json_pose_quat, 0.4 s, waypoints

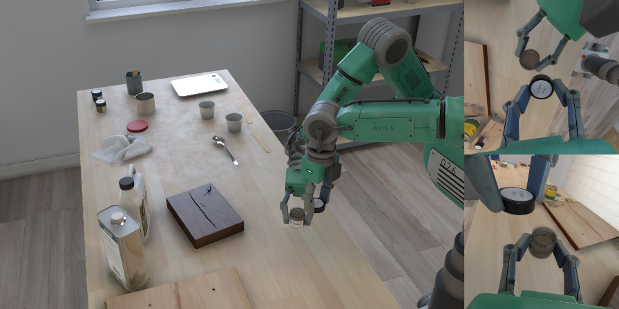R 558 -76 119, 46 81 -36, 87 -49 0, 40. L 528 -41 186, 0 0 -100, -93 -37 0, 41. Camera 1002 718 902, -28 -79 -55, -94 35 -3
{"right": {"position": [0.558, -0.076, 0.119], "rotation": [0.284, -0.714, -0.415, -0.488], "gripper": 0.040}, "left": {"position": [0.528, -0.041, 0.186], "rotation": [0.000, -0.828, 0.561, 0.002], "gripper": 0.041}}

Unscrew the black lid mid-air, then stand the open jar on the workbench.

{"right": {"position": [0.637, -0.167, 0.118], "rotation": [0.205, -0.769, -0.299, -0.527], "gripper": 0.001}, "left": {"position": [0.528, -0.041, 0.156], "rotation": [0.001, -0.828, 0.561, 0.002], "gripper": 0.032}}
